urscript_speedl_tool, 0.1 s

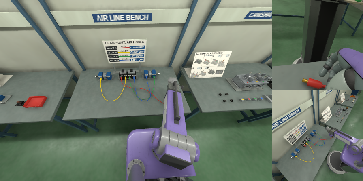R 364 816 402, 40 90 -19, -52 5 -85, 13, tips 17 25 104, 17 70 105, 6 36 87, -9 32 79, -18 32 70. Base. Camera 855, 0 82 57, 100 0 0

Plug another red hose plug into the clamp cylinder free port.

speedl(in_tool([-0.001, 0.048, 0.042, -0.15, 0.02, 0.07]), a=5)
rq_move(220)
set_thumb([0.000, 0.000, 0.000])
set_index([0.000, 0.000, 0.000])
set_middle([0.000, 0.000, 0.000])
set_ring([0.000, 0.000, 0.000])
set_little([0.000, 0.000, 0.000])
set_base([0.000, 0.000, 0.00])
